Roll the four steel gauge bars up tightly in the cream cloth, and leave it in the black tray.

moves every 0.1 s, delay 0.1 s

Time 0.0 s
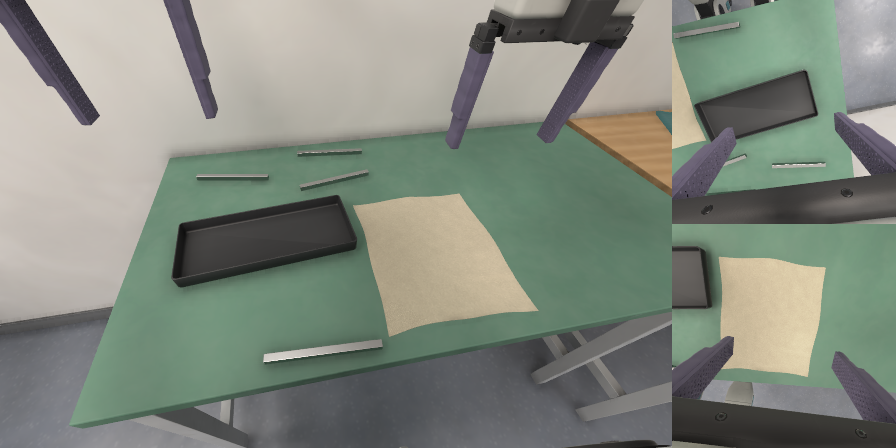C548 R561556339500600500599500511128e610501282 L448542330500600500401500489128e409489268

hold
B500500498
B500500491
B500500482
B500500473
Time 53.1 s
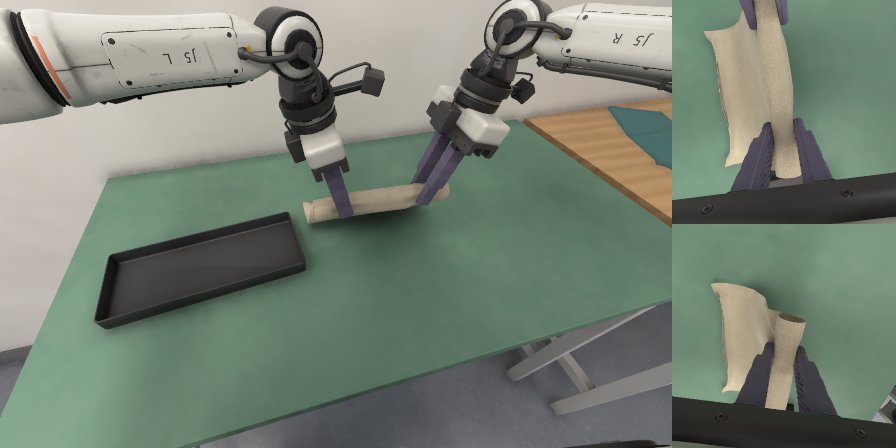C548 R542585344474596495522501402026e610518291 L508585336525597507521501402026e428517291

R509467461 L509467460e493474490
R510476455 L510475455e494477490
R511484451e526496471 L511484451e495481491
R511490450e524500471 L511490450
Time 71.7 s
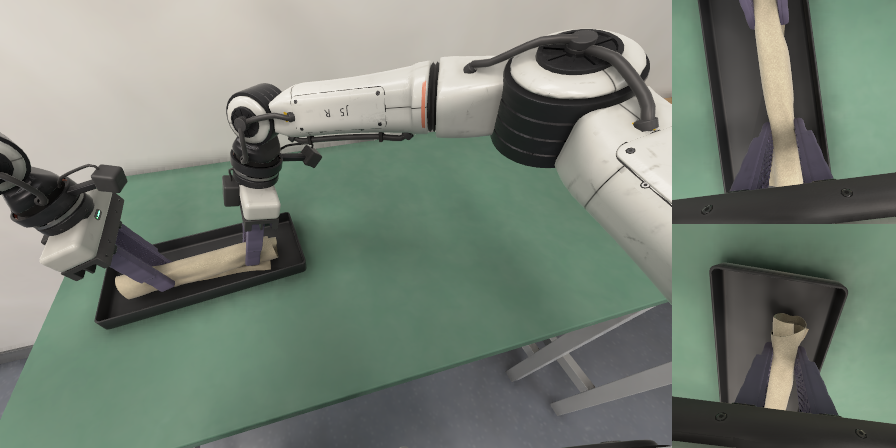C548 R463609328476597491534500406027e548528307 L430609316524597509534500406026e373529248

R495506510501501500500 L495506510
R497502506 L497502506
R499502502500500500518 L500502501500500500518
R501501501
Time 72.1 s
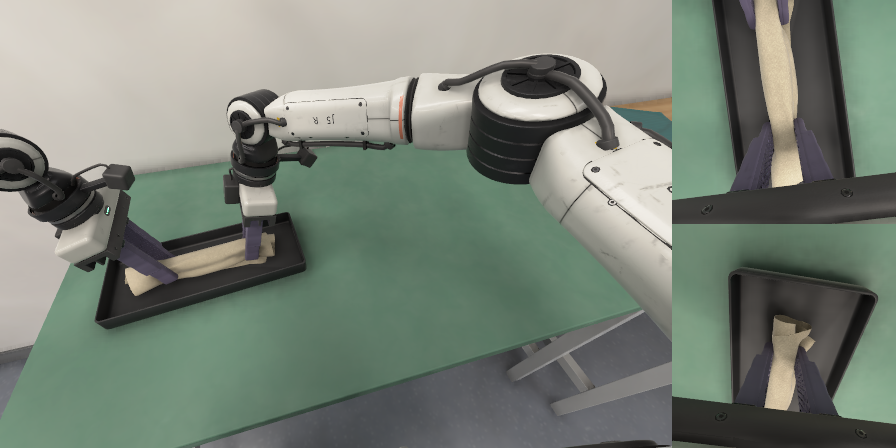C548 R461612333476597491534500406027e544532306 L428612321524597509534500406026e374530252

L501500500
L501500500
hold
hold
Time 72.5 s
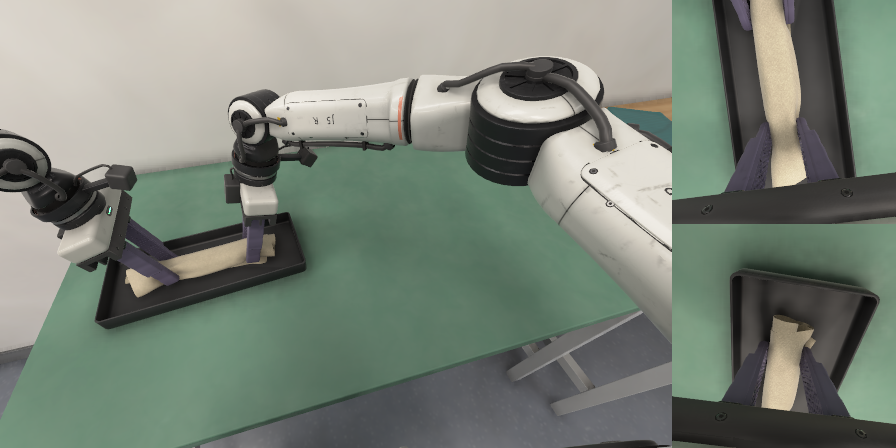C548 R461612333476597491534500406045e544532306 L429612321524597509534500406043e374530252

hold
hold
hold
hold
R503490501 L497489499
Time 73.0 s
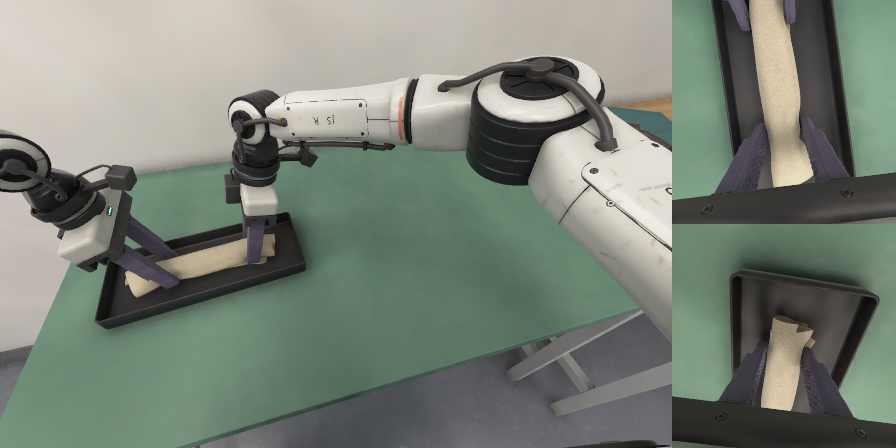C548 R461612333476597491534500406045e544532306 L429612321524597509534500406044e374530252

R506478501 L495478497
R510468498 L494468493
R514465493500500500500 L494464487
R518469483 L497469475e492493476
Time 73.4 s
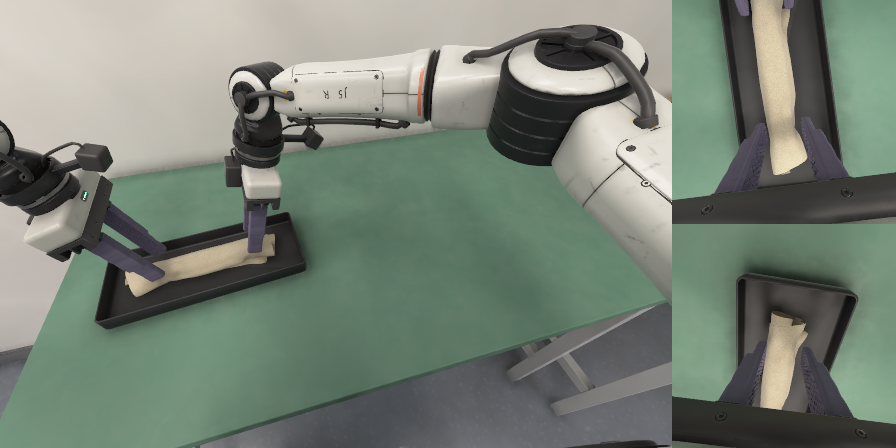C548 R466600332475597492534500406045e550524307 L426599317524597509534500406044e372528246

R521477472 L501477464e491497471
R523481467 L504482460e491502469
R522483467 L504483461
R519486472 L503486467
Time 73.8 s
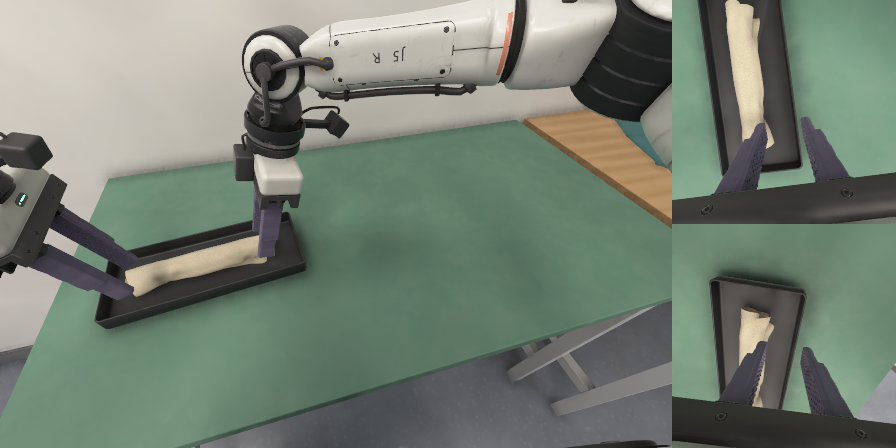C548 R474591320475597492534501406045e561516306 L427591303524597510534501406044e369527236

R514489478 L503489475
R507494488 L502495486
R502499497 L500499496
hold
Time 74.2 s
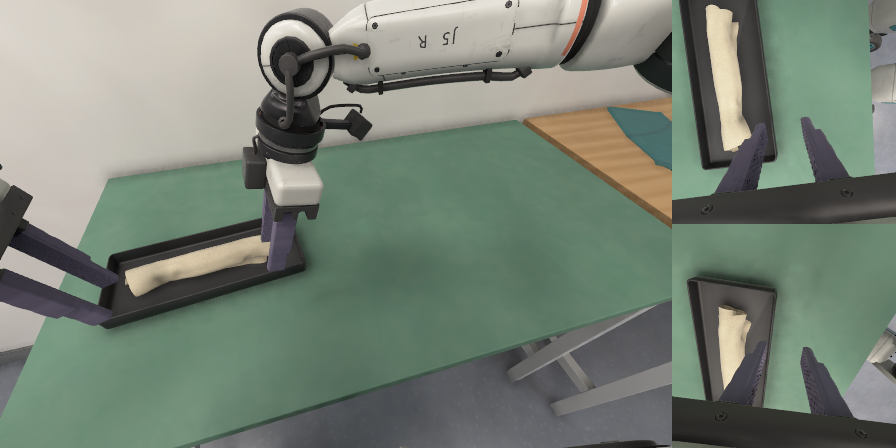C548 R479587312475597492534501406045e569512304 L428587294524597509534501406044e367530227

hold
hold
hold
L500500500
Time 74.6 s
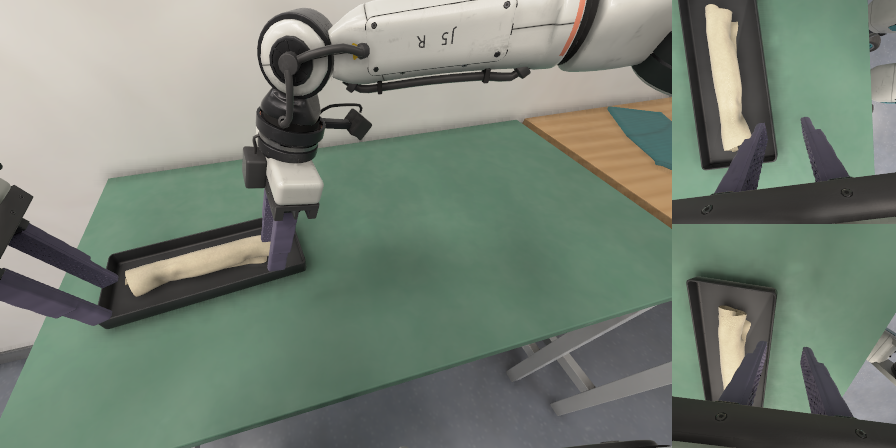C548 R479587313476597491534500406045e569512305 L428587294524597509534500406044e367529227

hold
hold
hold
hold
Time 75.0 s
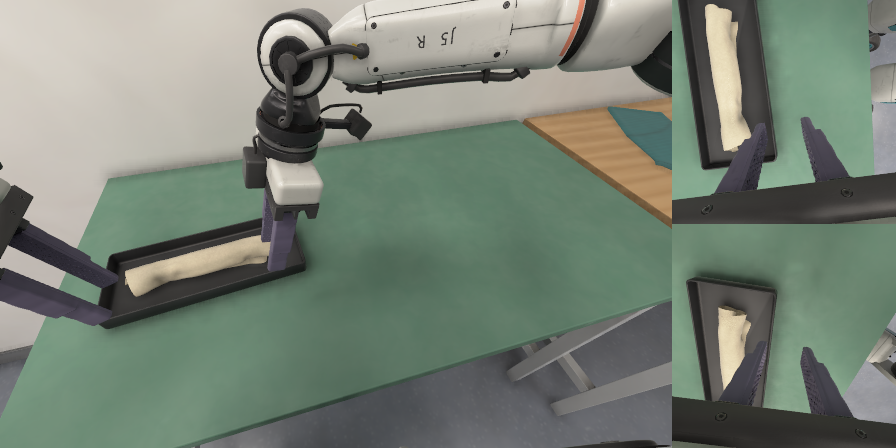C548 R479587313476597491534500406045e569512305 L428587294524597509534500406044e367529227

done
